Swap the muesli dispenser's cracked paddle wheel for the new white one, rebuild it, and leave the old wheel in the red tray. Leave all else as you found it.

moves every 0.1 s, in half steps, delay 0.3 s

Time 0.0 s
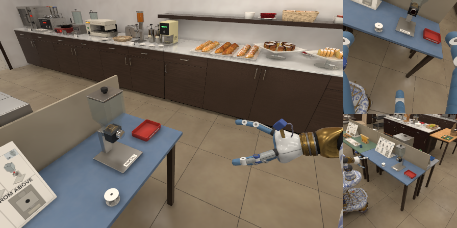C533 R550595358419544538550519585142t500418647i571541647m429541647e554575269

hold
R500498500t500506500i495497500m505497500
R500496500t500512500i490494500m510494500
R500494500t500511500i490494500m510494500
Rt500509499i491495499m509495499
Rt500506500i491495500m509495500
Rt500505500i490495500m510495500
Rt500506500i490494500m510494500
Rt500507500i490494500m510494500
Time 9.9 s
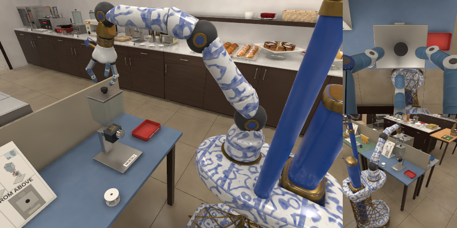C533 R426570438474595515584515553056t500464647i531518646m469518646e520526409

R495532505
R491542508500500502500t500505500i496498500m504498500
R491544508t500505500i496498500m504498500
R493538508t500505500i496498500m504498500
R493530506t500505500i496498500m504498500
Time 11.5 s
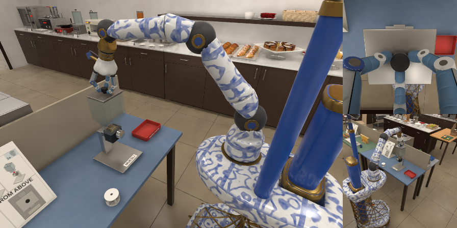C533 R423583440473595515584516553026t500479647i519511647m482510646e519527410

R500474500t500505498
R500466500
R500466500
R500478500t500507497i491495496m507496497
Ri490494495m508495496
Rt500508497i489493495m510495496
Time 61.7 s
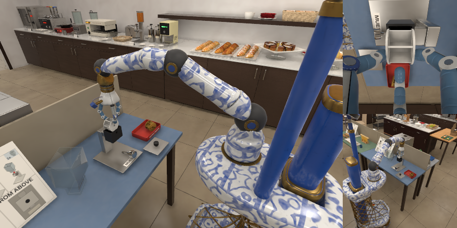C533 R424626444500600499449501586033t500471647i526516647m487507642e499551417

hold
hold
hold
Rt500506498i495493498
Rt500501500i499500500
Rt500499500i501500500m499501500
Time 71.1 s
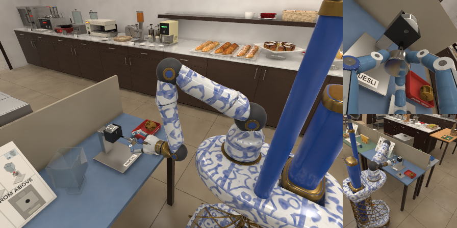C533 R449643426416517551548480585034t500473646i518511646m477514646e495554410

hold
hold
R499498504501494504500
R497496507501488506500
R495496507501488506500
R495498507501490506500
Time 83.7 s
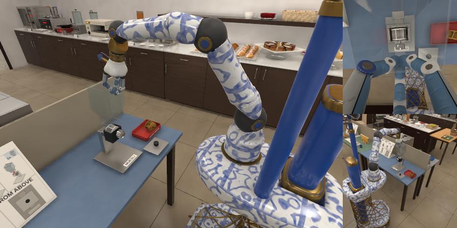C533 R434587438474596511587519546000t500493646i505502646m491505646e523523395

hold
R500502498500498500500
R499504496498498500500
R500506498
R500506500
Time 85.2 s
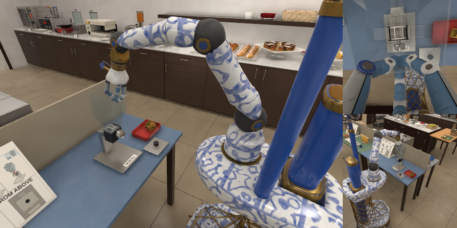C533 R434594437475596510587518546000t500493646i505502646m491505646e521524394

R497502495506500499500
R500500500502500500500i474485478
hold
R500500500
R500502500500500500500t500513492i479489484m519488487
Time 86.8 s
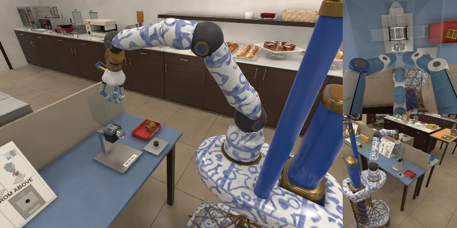C533 R432589435477596515587513548027t500479646i518510646m481511646e520525392

R500492500
hold
hold
R523500495t500497500i503501500m497501500
R549500490t500494500i505503500m495503500e546474486
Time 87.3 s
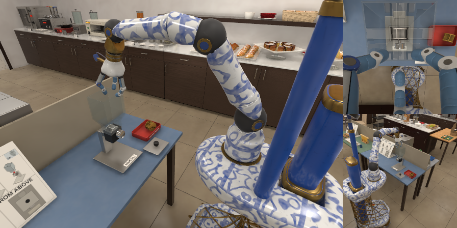C533 R433583435476596513584514552040t500472646i525514647m476514646e522523393

R575498486
R589504485
R591526493500502500500
R582550503
R565572515
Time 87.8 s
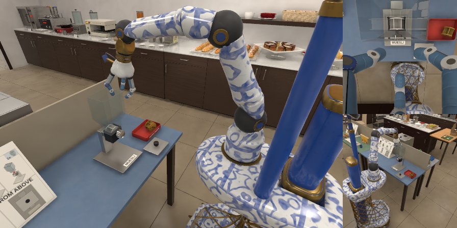C533 R447584432475596513584515552051t500466646i529517647m471517646e537516392

R546584525502502498500
R533592530502502500500
R527594531
R523592532
R522594534500502500500
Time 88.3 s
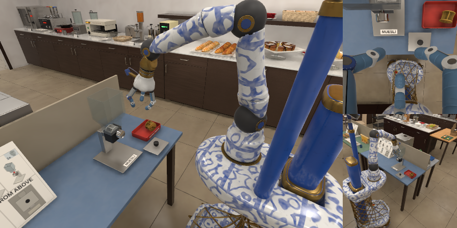C533 R463604437475596515585515551052t500466646i530517647m471517646e546513395

R521594532
R523594532500502502500
R524596534
R523596532
R521594532
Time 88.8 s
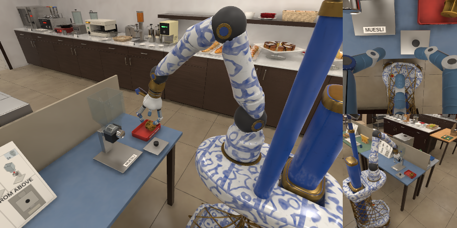C533 R469631446475596515585515550052t500466646i530517647m471517646e533518398

R521592530500502502500
R520590528
R518584527500500502500
R513566522
R507544515
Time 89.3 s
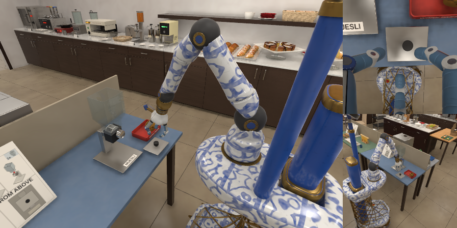C533 R475657455475595516586515549052t500466646i530517647m471517646e521527418

R503522505
hold
hold
hold
R495512503t500505500i496497500m504498500
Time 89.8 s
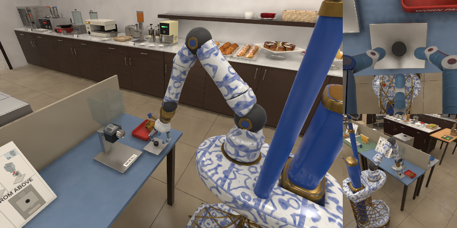C533 R477668458474595516586515549052t500466646i530517647m471517646e521534433

R489526506
R487534507500498500500t500505500i496497500m504498500
R487536505500496500500t500505500i495498500m503498500
R489532504t500505500i495498500m503498500
R491526504t500505500i495498500m503498500
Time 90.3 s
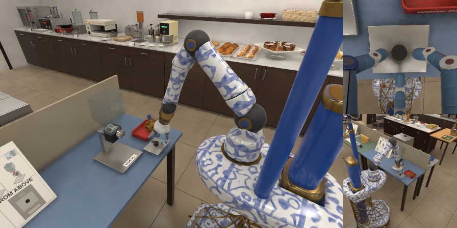C533 R475673459474595516585515550043t500471646i526515647m474515646e519538436

R495514503t500505500i495497500m503498500
Rt500505500i496497500m503498500
Rt500505500i495497500m502498501
Rt500499500i500499500m503498501
Rt500499500m503498501
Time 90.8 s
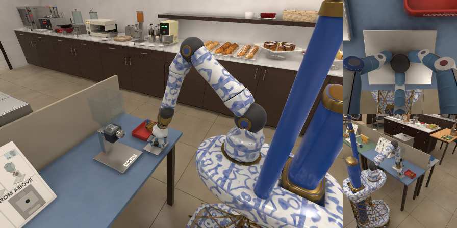C533 R473679460474595516585515551029t500479647i519511647m479512646e516543440

Rt500502499i497498499m501500500
Rt500507498i492496497m504498498
R500498500t500510497i488493495m508495496
R500488500m509495496
R500476500t500508497i489493495
R500468500
R500466500m509495496
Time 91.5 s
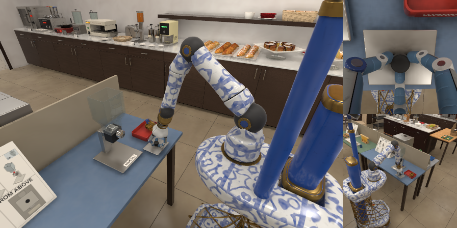C533 R473678460474595515585515551025t500480647i518511647m482510646e517542440

R500478500t500508496i488492494m510495495
Rt500509496m511495495
hold
hold
R499476496
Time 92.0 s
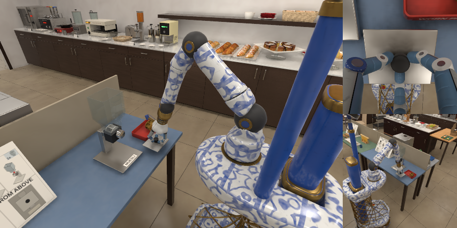C533 R473672460473595515585515551025t500481646i518511647m482510646e518538435

R496450493
R495424485500498502500
R494410483
R492400481
R490398480
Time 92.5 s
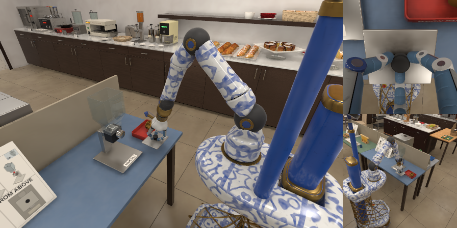C533 R472662458473595515584516551025t500481646i518511647m482511646e520531425

R490396480500500500500
R491396479
R491398479500500500500
R490398480
R490396482500500500500
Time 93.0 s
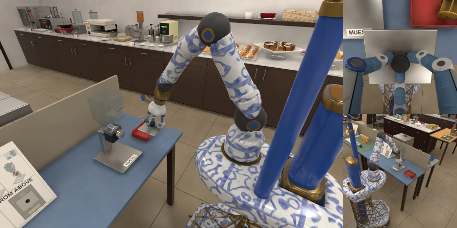C533 R470634452472595515584517552025t500481646i518511647m482511646e531518403

R490396482
R490396480498500500500
R488396480
R483396479500498500500
R477400480
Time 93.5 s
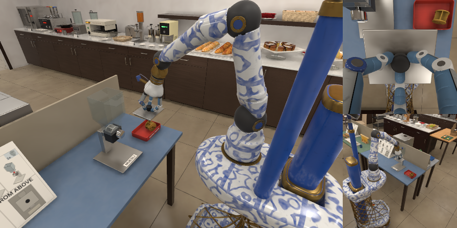C533 R468605447471595514584518552025t500481646i518511647m482511646e548512398

R459408482
R439418484498500500500
R417442487
R404462492
R397482497500498502500
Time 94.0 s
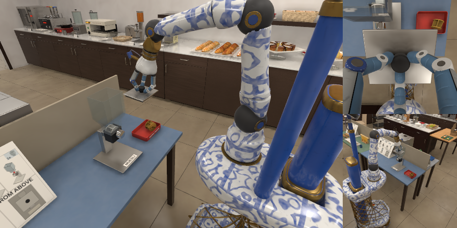C533 R459579441470595513583519552025t500481646i518511647m482511646e550512398

R394496500
R396500502
R406504500
R437518501499500504500
R467528501
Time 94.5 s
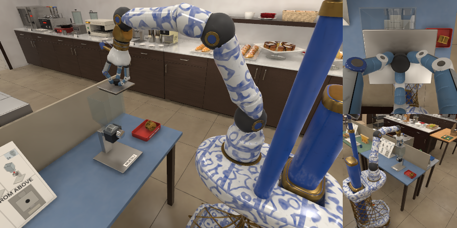C533 R432574440471595513583519553025t500481646i518511647m482511646e522523396

R490518502
hold
hold
hold
R502504500498502502500
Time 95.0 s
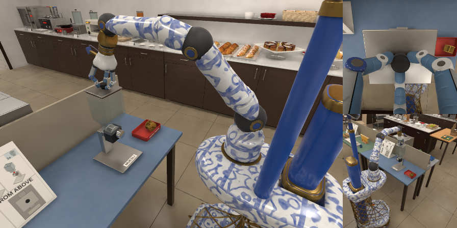C533 R423578440469594512582520553025t500481646i518511647m482511646e515529398

R502508500497504503500
R502508500498504500500
R502508502
R506504501
R511500502
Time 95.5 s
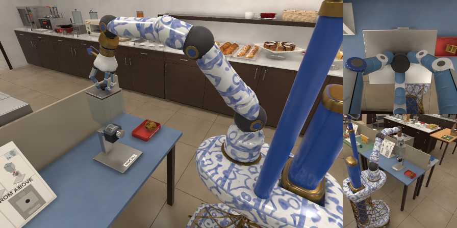C533 R423580440468594512583522551025t500481646i518511647m482511646e515529397

R509502502500500498500t499509496i487492493m510496495
R500506502501500496500
R494508501500500492500
R494508499500500490500
R494508499502500491500
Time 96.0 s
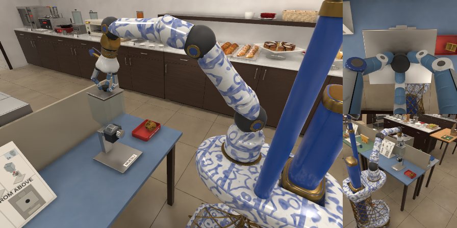C533 R424581440470595512584520551024t500481646i518511647m482511646e515528397

R495506497501500494500
hold
hold
hold
R500500500t500504498i493496497m505498498
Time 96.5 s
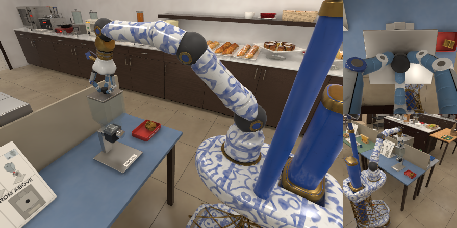C533 R423583440476596512585514551024t500481646i518511647m482511646e511533398

Rt500499500i499500500m500500501
R500498500i501500500m499500500
Rt500499500i501501500m499501500
Rt500498500i502501500m498501500
R500494500t500497500m498501500
R504480499t500491500i507504500m492504500
R507466496t500487500i511506499m488507500
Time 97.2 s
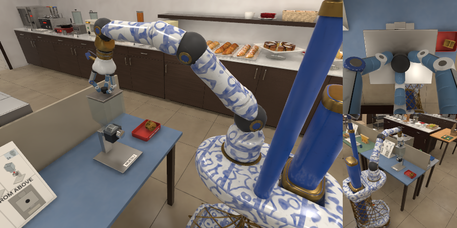C533 R423583440476596512585514551029t500478647i520512647m480512646e511533398

R517448492t500483500i515508499m484509500
R526436486t500487500
R531434481m494503500
R533442481
R528456486
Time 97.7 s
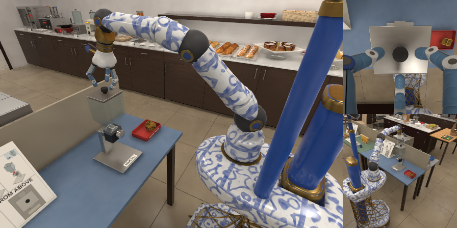C533 R426572438476596512585515551064t500460647i534520646m465521647e514530398

R520468490
R509484494i501500500
hold
R500500500
hold
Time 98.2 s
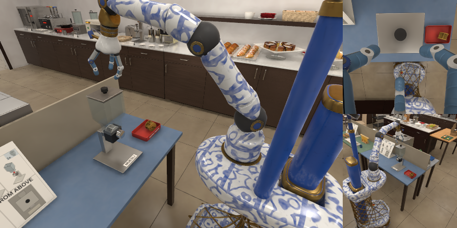C533 R433561434476596512585515551069t500457647i537521646m463521646e519526397

hold
hold
hold
hold
hold
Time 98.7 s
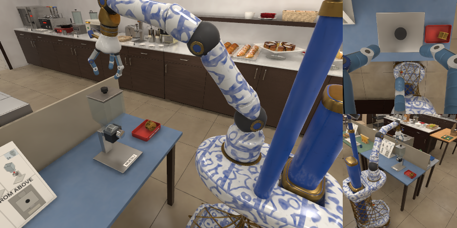C533 R433561434476596512585514551069t500457647i537521646m463521646e519526397

hold
hold
hold
hold
hold
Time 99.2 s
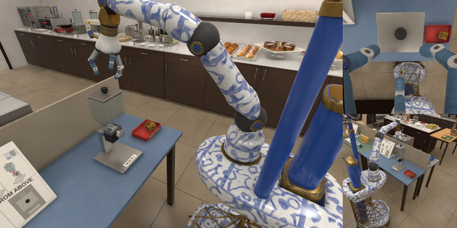C533 R433561434476596512585514551069t500457647i537521646m463521646e519526397

done
